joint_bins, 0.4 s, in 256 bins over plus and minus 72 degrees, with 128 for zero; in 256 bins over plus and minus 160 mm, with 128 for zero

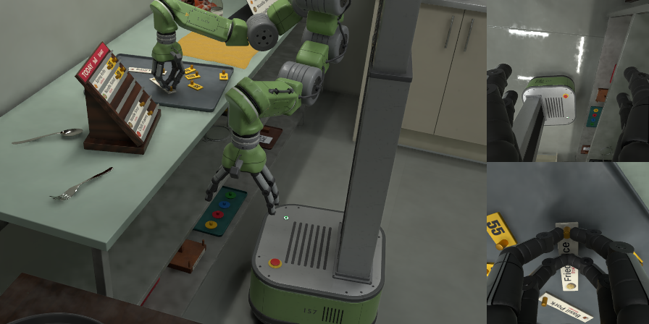R joints -19 29 8 74 122 145 96, 561 -29 32, 0 -1 -100, 70 71 -1, 4, tips 19 -11 146, 18 10 146, -18 5 146, -18 -6 146. L joints 75 -21 81 54 119 149 -140, 186 583 90, 0 0 -100, 100 -8 0, 126, tips 18 74 147, 18 -74 147, -18 -74 147, -18 74 147. Torso joints 649. Base. Camera -12 1671 927, 15 -82 -56, -98 -21 4

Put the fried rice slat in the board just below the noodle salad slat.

128 125 141 125 110 149 110 0 128 129 128 128 127 127 128 126 127 128 129 127 128 128 128 128 128 128 128 255 128 128 128 128 128 128 128 128 128 128 128 128 128 128 128 128
